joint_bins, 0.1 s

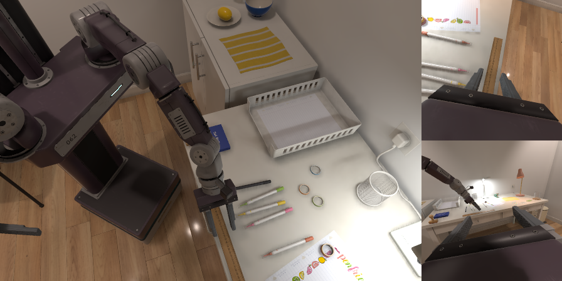R joints 97 62 112 59 87 -6, 260 -406 211, 91 41 -10, 42 -89 18, 110. L joints -22 78 54 40 20 122, 626 -100 51, 40 -40 -83, -71 -71 0, 47. Torso joints 656. Camera 708 -293 858, -27 47 -84, 89 46 -3

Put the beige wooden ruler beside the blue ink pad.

128 128 128 128 128 128 255 128 134 120 125 129 132 109 128
